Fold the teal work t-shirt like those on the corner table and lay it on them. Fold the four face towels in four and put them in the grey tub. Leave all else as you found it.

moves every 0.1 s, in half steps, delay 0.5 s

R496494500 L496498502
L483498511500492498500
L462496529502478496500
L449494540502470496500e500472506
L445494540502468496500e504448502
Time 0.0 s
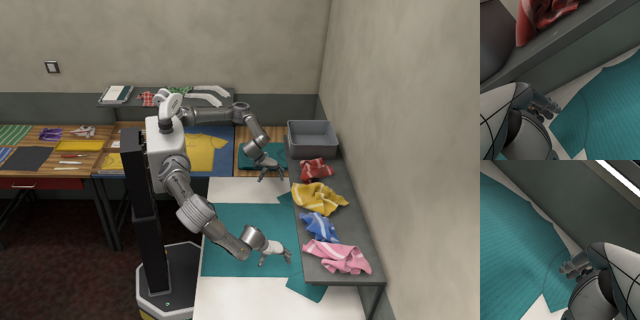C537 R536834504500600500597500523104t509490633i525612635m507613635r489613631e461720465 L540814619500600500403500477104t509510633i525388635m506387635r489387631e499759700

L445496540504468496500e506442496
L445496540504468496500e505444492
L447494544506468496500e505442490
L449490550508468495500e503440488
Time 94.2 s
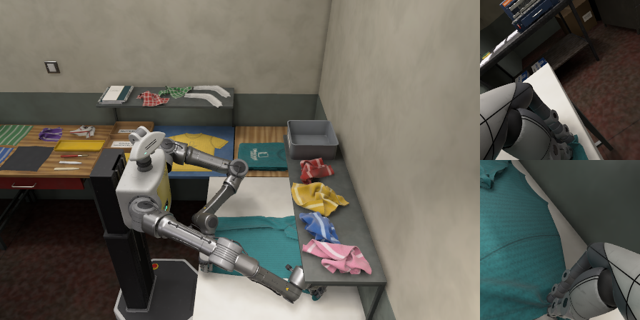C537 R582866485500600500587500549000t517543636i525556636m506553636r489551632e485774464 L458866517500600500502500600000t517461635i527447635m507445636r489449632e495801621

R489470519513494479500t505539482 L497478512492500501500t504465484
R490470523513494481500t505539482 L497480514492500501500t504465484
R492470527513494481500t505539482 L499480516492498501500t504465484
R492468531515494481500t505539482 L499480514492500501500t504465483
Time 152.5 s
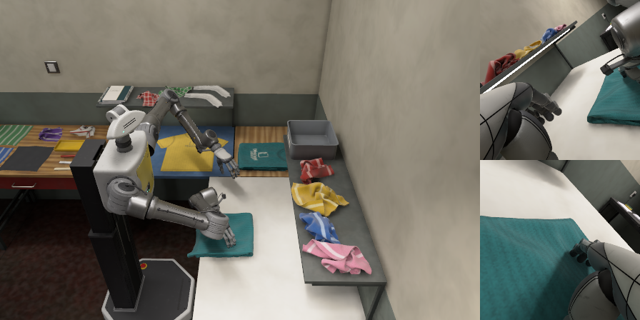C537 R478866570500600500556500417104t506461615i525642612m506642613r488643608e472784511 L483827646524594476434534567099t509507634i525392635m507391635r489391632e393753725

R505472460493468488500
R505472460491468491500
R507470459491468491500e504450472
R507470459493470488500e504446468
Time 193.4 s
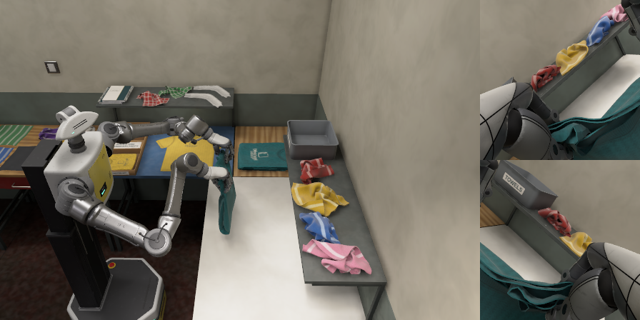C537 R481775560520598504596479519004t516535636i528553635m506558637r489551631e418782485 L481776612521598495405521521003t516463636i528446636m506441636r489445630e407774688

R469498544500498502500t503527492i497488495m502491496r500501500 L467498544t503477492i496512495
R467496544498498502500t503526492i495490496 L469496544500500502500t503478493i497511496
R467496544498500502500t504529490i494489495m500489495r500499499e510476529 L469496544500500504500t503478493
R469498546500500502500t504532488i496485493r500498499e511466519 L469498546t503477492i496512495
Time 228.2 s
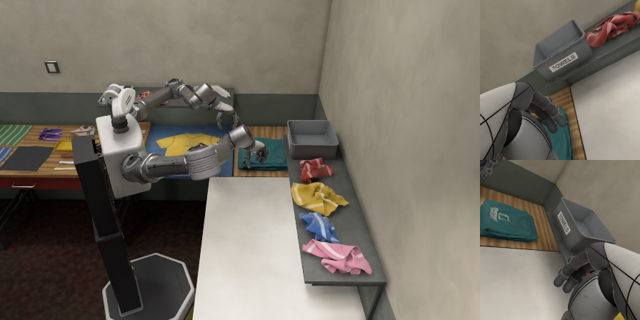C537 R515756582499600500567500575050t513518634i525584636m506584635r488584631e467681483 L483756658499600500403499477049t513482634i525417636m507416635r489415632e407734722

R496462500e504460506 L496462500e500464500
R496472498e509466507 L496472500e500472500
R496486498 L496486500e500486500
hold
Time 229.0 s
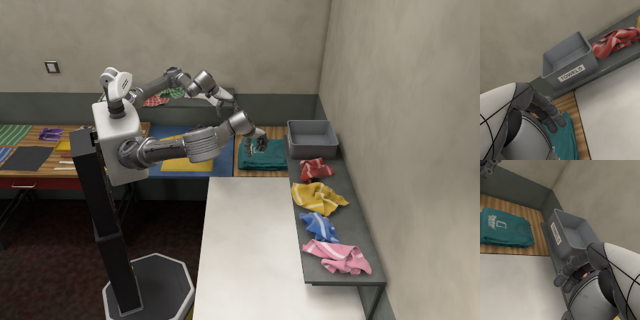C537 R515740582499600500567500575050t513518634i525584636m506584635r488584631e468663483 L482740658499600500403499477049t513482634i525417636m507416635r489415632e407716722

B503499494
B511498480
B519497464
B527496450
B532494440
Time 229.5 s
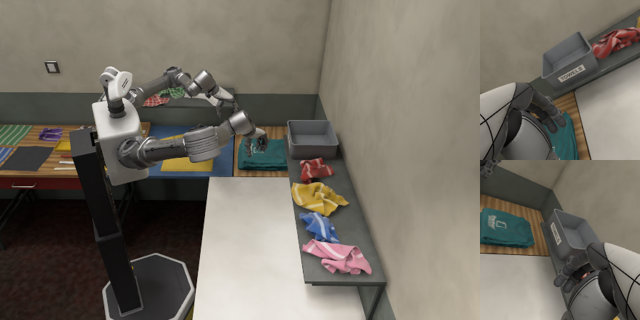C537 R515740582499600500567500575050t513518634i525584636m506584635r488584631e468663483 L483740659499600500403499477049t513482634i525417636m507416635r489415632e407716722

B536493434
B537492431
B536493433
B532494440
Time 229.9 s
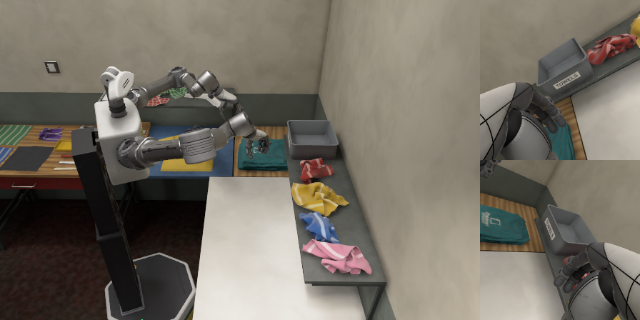C537 R518739574500600500571500571050t513518634i525584636m506584635r488584631e466663478 L490740653500600500401500483049t513482634i525417636m507416635r489415632e419716720

B526495450
B519496463
B511498480
hold
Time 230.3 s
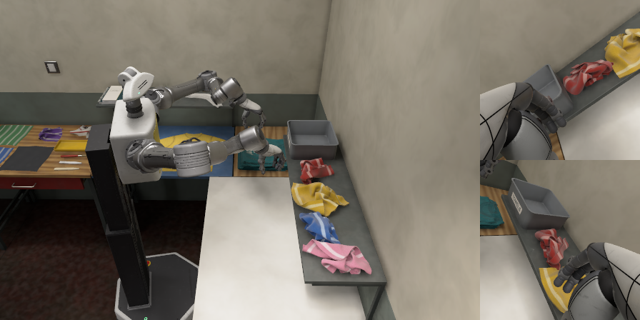C537 R531740546499600500583501556050t513518634i525584636m506584635r488584631e460663461 L519740628499600500400499502049t513482634i525417636m507416635r489415632e460716708

hold
hold
hold
hold
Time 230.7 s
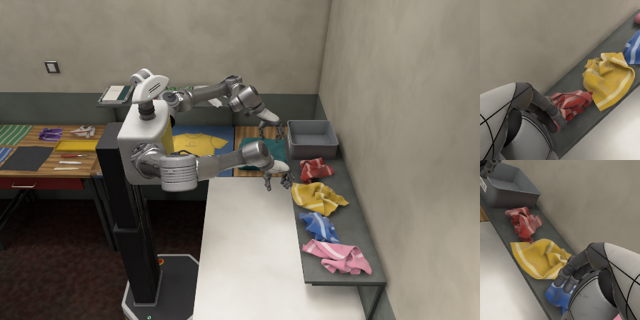C537 R536740521499600501591500542050t513518634i525584636m506584635r488584631e452663449 L536740605499600500402499517049t513482634i525417636m507416635r489415632e490716693

hold
hold
hold
hold
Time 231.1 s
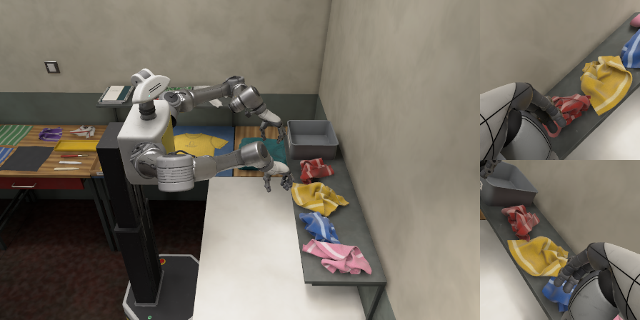C537 R535740521500600500591500541050t513518634i525584636m506584635r488584631e452663448 L536740604499600500402499519049t513482634i525417636m507416635r489415632e493716692

R521508509500486500500r500498500 L513512487500512498500t500497500i500504500m500503500r500504500
R549518515500470500500t500505500i500497500m500499500 L534528471498524498500t501495500i500506500m500505500r500505500
R563524518500464500500t500501500i500498500 L546538465498528498500i500506500m500505500r500506500
R563522518500464498500t500503500i500498500 L546538465498528496500t501496500i500504500m500505500r500505500
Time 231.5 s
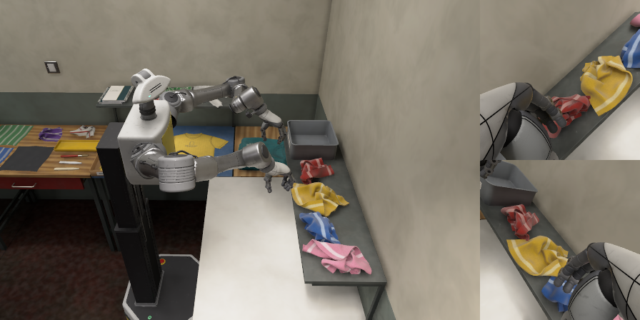C537 R536740520499600501591500541050t513518634i525584636m506584635r488584631e452663448 L537740603499600500402499519049t513482634i525417636m507416635r489415632e493716692

R557520518500466498500t500499500m500498500 L542534465498530496500t501497500
R553518516500466498500 L538532465496530496500t500499500i500503499m500501500
R551518516500464498500 L536532465496528494500t500493499i500505499m500502500
R553520516500464498500 L538534465498528494500t500499500i500499500m500501500
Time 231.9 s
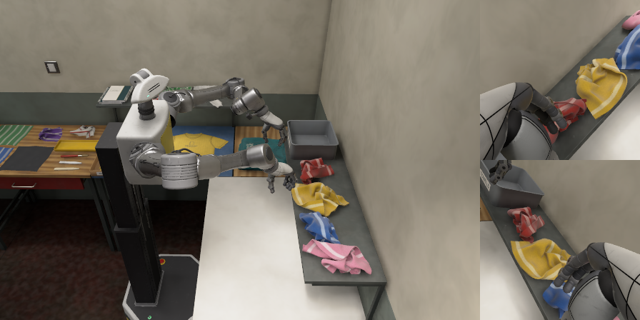C537 R540742522499600500586501551048t513519634i525583636m506584635r488583631e457663451 L539743600500600500404500527044t514480634i525420636m507419635r489419632e493718690

R557522518500466498500 L542534465498530496500t500497500i500501500m500501500
R557522516500466498500e565562541 L542534465496528496500t500502500i500497500m500499500
R557522518500464498500 L542534465496528496500t500501500
R554522520500464498500 L538534467498528496500
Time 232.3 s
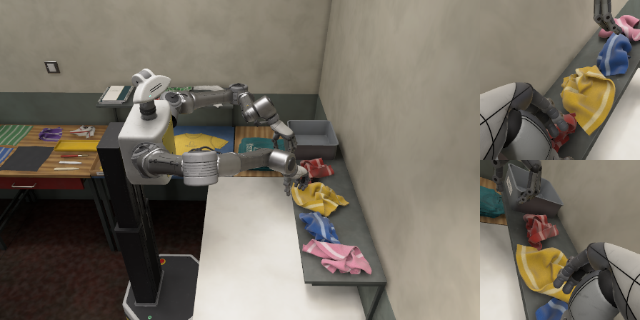C537 R554747525499600500570501572045t513520634i525581636m506582635r488582631e469667458 L550751592501600499412502547035t514476634i525425635m507424635r489423632e496724686

R548532525500466498500 L528542476498528496500
R540544531500466498500 L519556483498526496500
R529558544500468500500 L508568493498524496500
R520566551500470500500e551568591 L500570500498522498500
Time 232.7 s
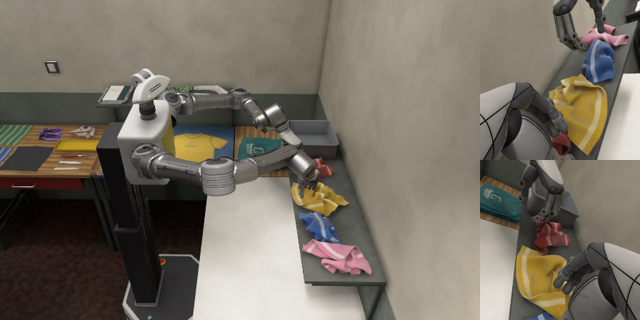C537 R567752528499600500548500588046t513519634i525581636m506582635r488582631e482680464 L559758584503600497424504565031t515473634i525426635m507425635r489424632e498729680

R508544533498482498500 L496544502498514500500
R501512512 L496514500
R494496500500500498500
hold
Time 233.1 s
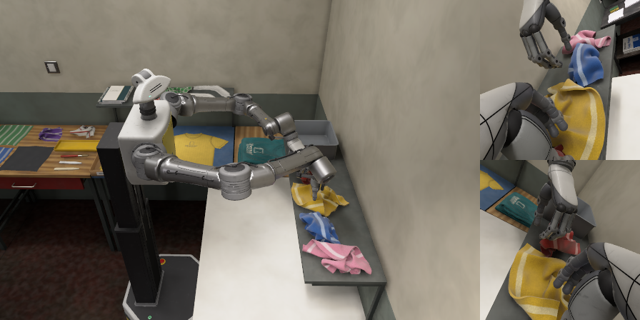C537 R578760533500600500523500597046t513519634i525581636m506582635r488582631e495695476 L566768578504600495439506579034t515474634i525424635m507424635r489424632e500733674

hold
hold
R500500504 L500500504
R500498504 L500500504
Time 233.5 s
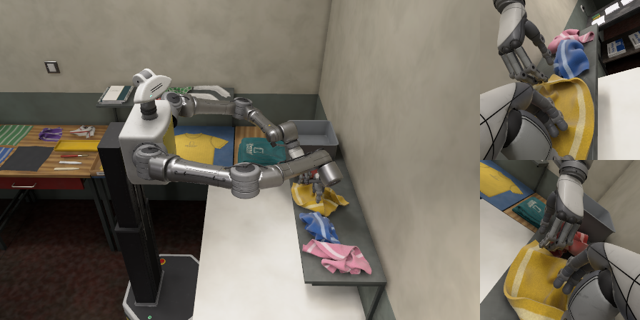C537 R582770540500600500509500600046t513519634i525581636m506582635r488582631e501703486 L567778578503600494448507585034t515474634i525424635m507424635r489424632e499737673

R498498502
hold
hold
hold
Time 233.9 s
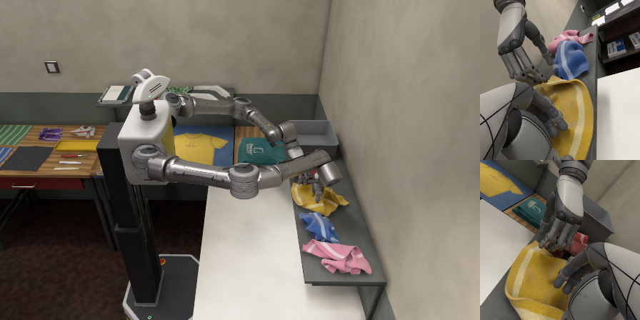C537 R582769540500600500509500600046t513519634i525581636m506582635r488582631e501703487 L566778578503600494448507585034t515474634i525424635m507424635r489424632e499738673

R496508500 L498504498502500500500
R496518500 L500510494
R496522500 L500512494502500502500
R498520500 L500512494502500502500
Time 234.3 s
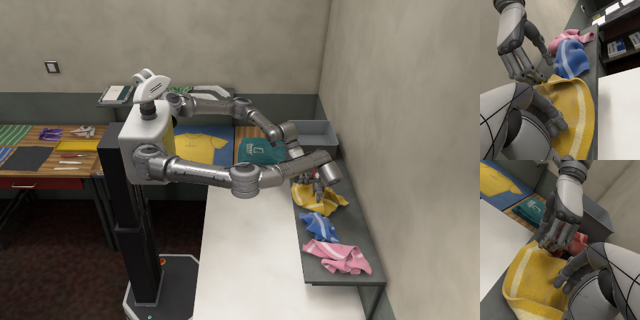C537 R582770540500600500509500600046t513519634i525581636m506582635r488582631e501703487 L567778578503600494448507585034t515474634i525424635m507424635r489424632e499738673

R498520500 L498512494502500502500
R496520500 L496512496
R494520500 L496512498502500500500
R494520502 L498512500
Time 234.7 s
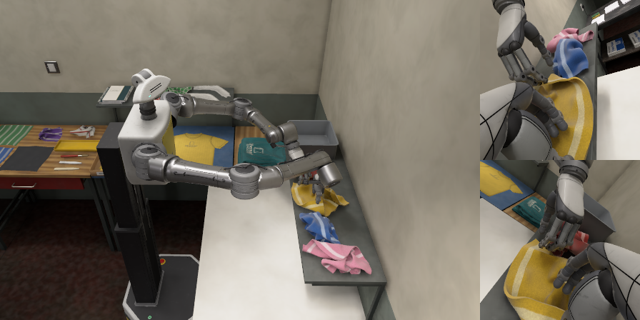C537 R582772540500600500509500600046t513519634i525581636m506582635r488582631e502705487 L567780577503600495448506585034t515474634i525424635m507424635r489424632e499738672

R496522502 L498512500
R496520500e508512522 L498512502
R496512500e507508518 L498508502e502498496
hold
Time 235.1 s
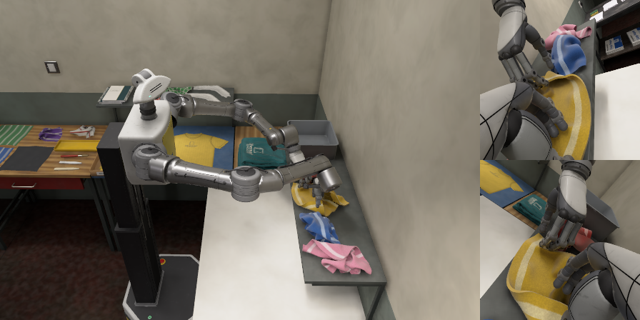C537 R583777540500600500509500600046t513519634i525581636m506582635r488582631e502708488 L567783576502600496448504585034t515474634i525424635m507424635r489424632e500739670

Lt500498500m500501500r500503500
Lt500494500i500503500m500502500r500505500
Lt500494499
Lt500495499i500503500m500502500r500503500
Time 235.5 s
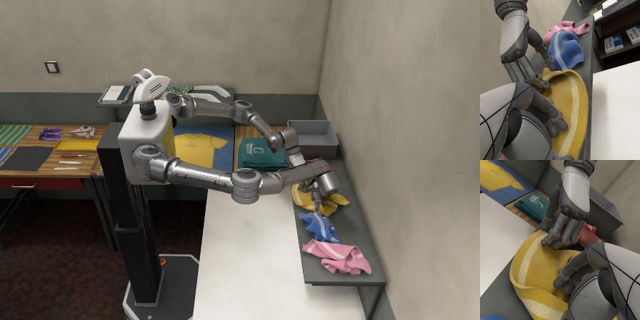C537 R582782540500600500509500600046t513519634i525581636m506582635r488582631e502710489 L567786576502600497448504585034t515474634i525424635m507424635r489424632e500740670

R494496500 Lt500498500m500502500r500503500
Lt499501500m500501500
hold
Lr500501500
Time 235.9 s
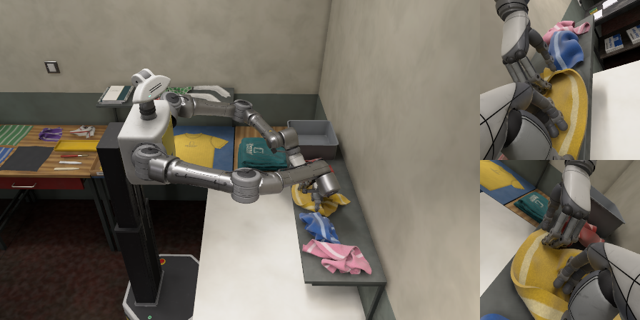C537 R582782540500600500509500600046t513519634i525581636m506582635r488582631e502710489 L567786576502600497448504585031t515472634i525425635m507425635r489426632e500739670

Lt499502501
hold
Li500499500
Lr500501500
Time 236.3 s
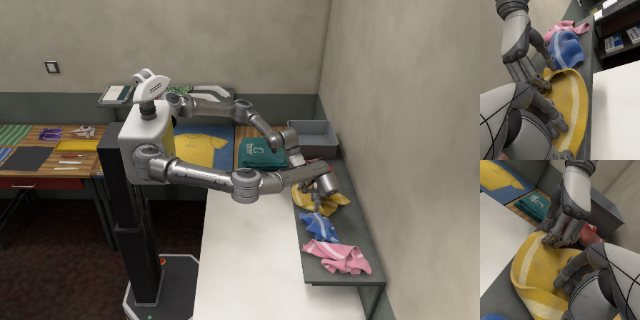C537 R582782540500600500509500600046t513519634i525581636m506582635r488582631e502710488 L567786576502600497448504585025t516468633i525427635m507427635r489430632e500740670

hold
hold
hold
R488500501 L496502500502500502500t499502500
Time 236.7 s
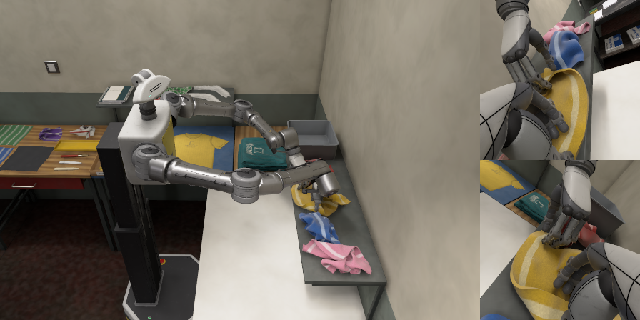C537 R582782540500600500509500600046t513519634i525581636m506582635r488582631e502710488 L567786576502600497448504585025t515469633i525427635m507427635r489431632e500740670

R478502500 L496502500504500502500
R474502498 L496504500504500502500
R476502498 L496504500504500502500
R484500499
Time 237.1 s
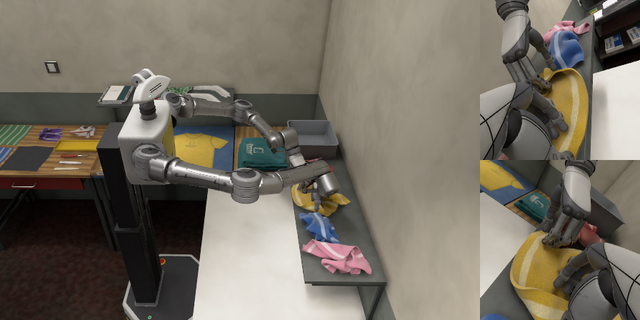C537 R582782540500600500509500600046t513519634i525581636m506582635r488582631e502710488 L567786576502600497448504585026t515469634i525427635m507427635r489432632e500739670

hold
L496504502500500502500
hold
hold
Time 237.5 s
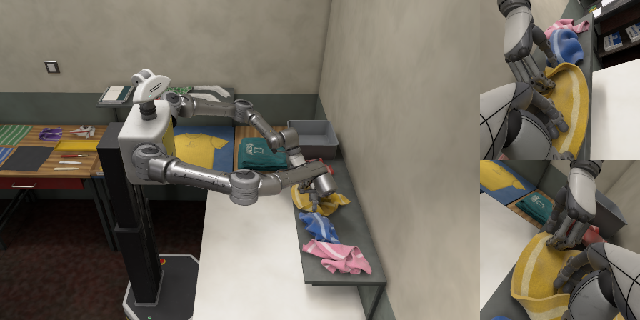C537 R579783540500600500509500600046t513519634i525581636m506582635r488582631e501709485 L567786576501600499448502585026t515470633i525427635m507427635r489432632e500739669

hold
R496498498t500501500i500499500r500499500
Rt501504500i500496500m500496500r500496500 Lt500494499i500504500m500502500
R498498496t501505500i500495500m500495500r500495500 Lt501483496i499509498m500505499
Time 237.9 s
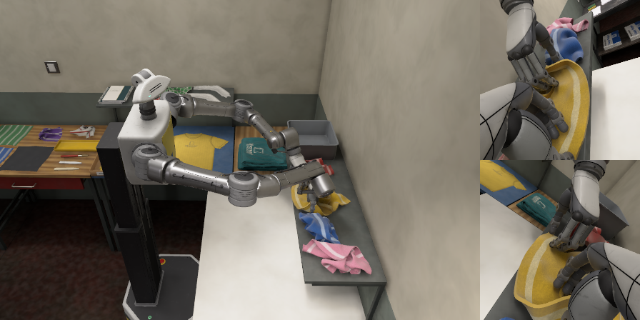C537 R578783539500600500509500600046t513519634i525581636m506582635r488582631e500709483 L567786576500600499448501585027t515470634i525427635m507427635r489432632e501738668

R498498494t501505500i500495500m500495500r500495500 Lt503473491i498515496m500508498
R498498494t501504500i500495500m500495500r500495500 Lt502475490i498515495m500508498r500501500
R496498494t501504500i500495500m500495500r500495500 Lt501484493i499511497m499507499r500503500
R496498494t501504500i500495500m500495500r500495500 Lt501484493m499506499
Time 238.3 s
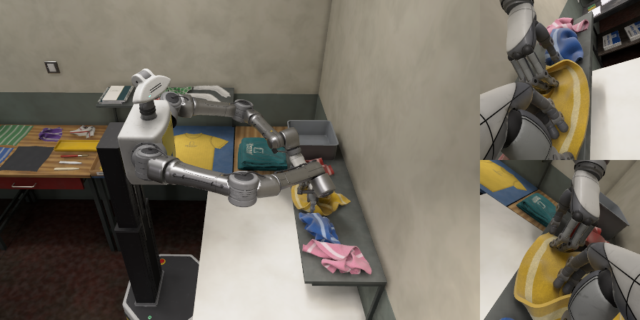C537 R578783539500600500509500600045t513519634i525581636m506582635r488582631e500709483 L567786576500600499448501585027t515470634i525427635m507427635r489432632e501738668

R498498494t501504500i500495500m501495500r500495500 Lt501483492i499512496m500507498r500503500
R500496494t501504500i500495500m501495500r500495500 Lt501482492i499513496m500507498r500503500
R502494496t501504500i500494500m500495500r500495500 Lt501482492i499514495m500507498r500503500
R506494496t501504500i500494500m500495500r500495500 Lt501481492m500507498r500503500
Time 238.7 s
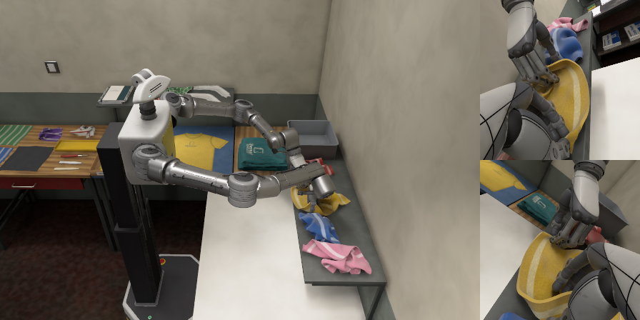C537 R578783538500600500509500600033t514525634i525575636m506575635r489576631e500709482 L567786576500600500448500585002t518453630i523436633m507434633r489433632e501739668

R506494498t501504500i500494500m500495500r500494500 Lt501480491i499515495m500508498
R504494498t501504500i500494500m500495500r500494500 Lt502480490r500502499
R504494496t501505500i500494500m500495500r500494500 Lt502479490i498516494m499509497r500502499
R504494498t501504500i500494500m500495500r500494500 Lt502478490r500503500
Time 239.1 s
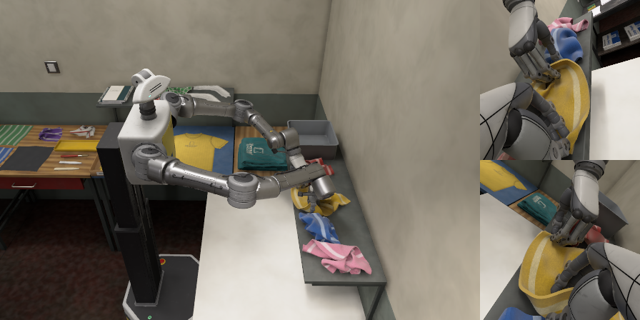C537 R578783536500600500509500600022t515530634i525568636m507569635r489569632e499709481 L567786576500600500448501585000t518453630i524437634m506436634r489436632e501738668

R502496498t501504500i500493499m500495500r500494500 Lt502478490
R500496500t501504500i500494498m500494500r500494500 Lt502478490i498516494m500508497
Rt501505500m500494500r500495500 Lt502477489m500508497
Rt501506500m500494500 Lt502477489i498517493r500501500
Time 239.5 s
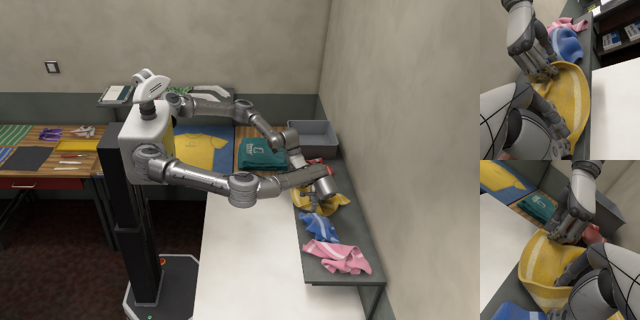C537 R580782535500600500509500600010t516535634i525560636m507563635r489562632e500710483 L567786576500600499448501585000t518453631i525437634m507437634r489439632e501738668

Rt501504499i499499500m500498499 Lt502477489i497517493m500507497
Rt502517494i497491497m499494496 Lt502477489r500501500
Rt504529488i495484493m499490494 Lt502477489
Rt505537483i495480490m499488493 Lt502477488i497518493m499507497r500501500
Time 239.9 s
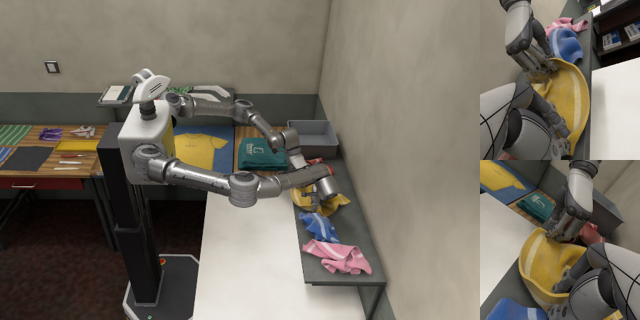C537 R581782534500600500509500600001t516538635i525554636m507556636r489554632e500710484 L567786576500600499448501585000t518453631i525438635m506440634r489442632e501738668

Rt505536484m498488494 Lt502477489
Rt504535484 Lt502476488
Rt504535484 Lt502476488m500507497
Rt504534483 Lt502476488r500501500
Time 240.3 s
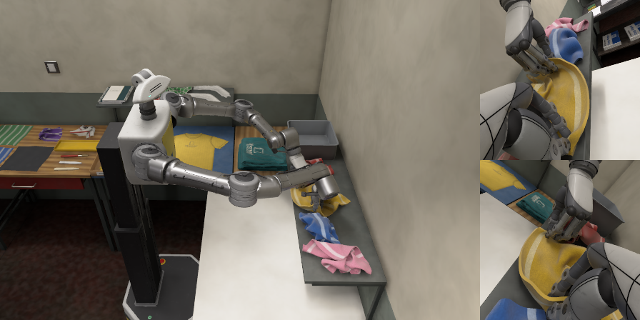C537 R581781535500600500509500600000t517539635i525554636m507554636r489551632e500710484 L567786576500600499448501585000t518453632i525438635m507441634r489442632e501738668

Rt504534484r500501500 Lt502476488
R496494500500502500500t504534484 L496500504t502475488i498518492
R488468499500512500500t504534484 L495478508500498500500t502475488
R480440497500524500500t504534484e481446465 L491452513500496500500t502476488
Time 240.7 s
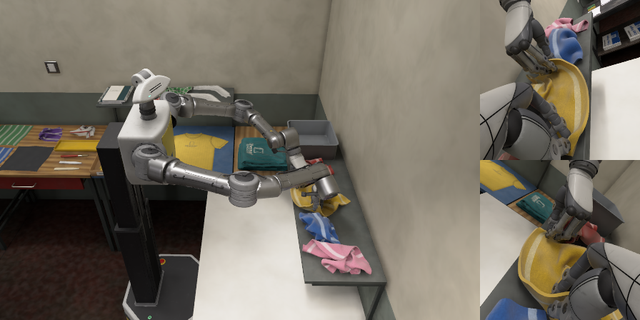C537 R581781535500600500509500600000t517542635i524554636m503553636r489551632e500710484 L567786576500600499448501585000t518453632i524438635m506442634r489443632e501738668

R474428496500530500500t504534484e475434462 L487434513500496500500t502479489m500506498r500501500
R468432500500532500500t504534484e473438466 L483432513500494500500t501484492
R466438504500532500500t504534484e472438472 L483436519502494500500t497513505i498500501m500495503r500502500
R469444508500530500500t504534484e473436482 L483438519500494500500t498509505i498503501m500498503r500504500
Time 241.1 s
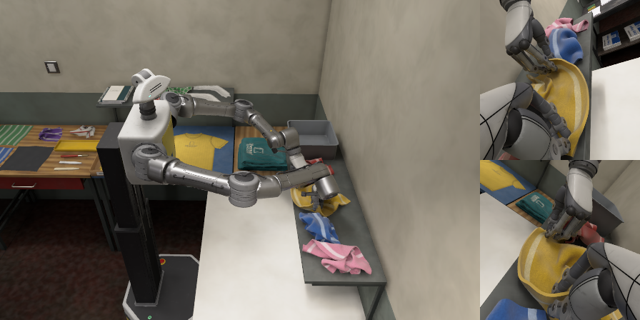C537 R580781535500600500511500599000t517542635i524554636m502552636r488550631e500710484 L567785576500600500447500585000t518452632i526438635m507441634r489444632e501738668

R471446510500530500500t504534484e473434490 L481438521500494500500t498507504i498505500m500501502
R469446512500530500500t504534484 L479440522500494502500i499507499m500503501
R467444512500532500500t504534484 L479440522500494502500t500500501i499506499m500502500r500498499
R471454508500526500500t504533484 L483450517500494500500t500498499r500496499
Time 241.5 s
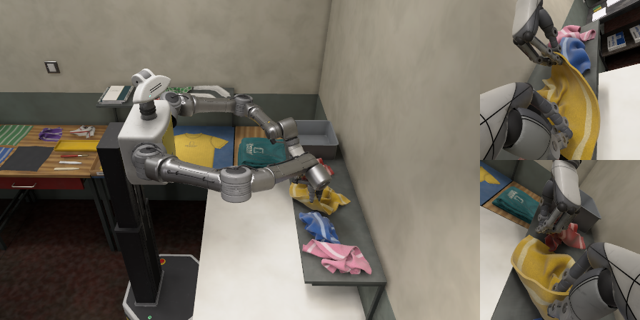C537 R575767534500600500533500594000t517542635i524554636m502552636r488550631e494695474 L565772579500600500444501583000t520445629i527440635m507446633r489445632e501732672

R482476505t504533484 L489474509t500498500i499503499m500500499
R494494500t504533484 L496494502t500499500i499503499m500499500
Rt504533484 Lt500498500i499504499
Rt504533484 Lt500499500i499504499
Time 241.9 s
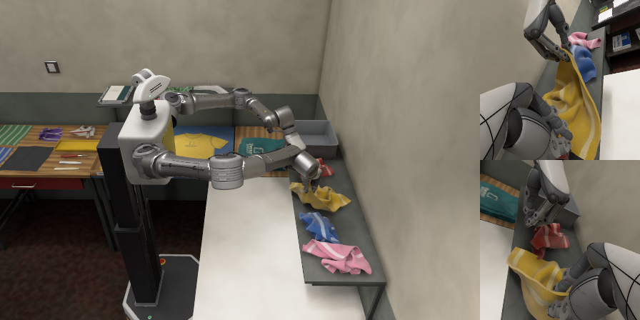C537 R569755536500600500554500584000t517542635i524555636m502552636r488550631e487679470 L561760584500600500440500580000t518453634i526442636m507446636r489449632e500726677

Rt504533484 Li499503499
Rt504533484 Lt500500499
Rt504533484
Rt504533484 Lt500499500i499503499
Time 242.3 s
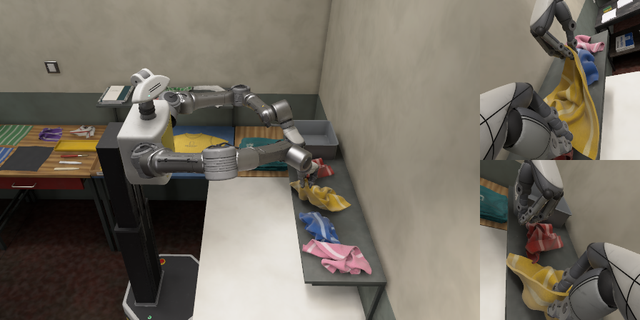C537 R566751537500600500561500579000t517542635i524555636m502552636r488550631e483672470 L560755585500600500439501579000t518453634i526443636m507445635r489445631e499722680

Rt504533484 Lt500497499i499504498m500501499
Rt504533484
Rt504533484
Rt504533484 Lt500496499i499504499
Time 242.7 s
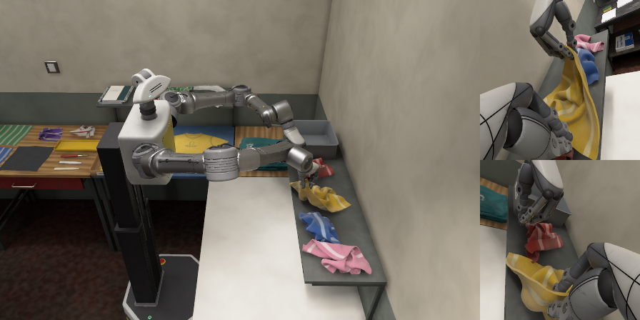C537 R567751537500600500561500580000t517542635i524555636m502552636r488550631e483672470 L560755585500600500439500579000t518454634i525443636m506445636r489445631e499722680

Rt504533484 Li499505499
Rt504533484 L496502500498498498500t500499499i499502499m500498500r500498501
Rt504533484 L496508500495492492500t498512501i501489501m500492500r500486502
Rt504533484 L496514500493486488500t495526501i501475501m501470503r500474501
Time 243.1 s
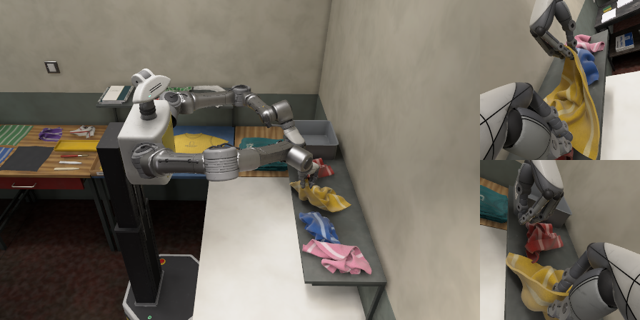C537 R567751537500600500560500580000t517542635i524555636m502552636r488550631e483672470 L560755585500600500439500579000t518454634i525443636m507446635r489445631e499722680

Rt504533484 L494518498491484487500t495531500i500471500m500471501r500472500
Rt504533484 L494518496489484487500t496523499i499484498m500481499r500483499
Rt504533484 L494518498489486487500i499490498m499490498r500490499
Rt504533484 L492518497491486487500
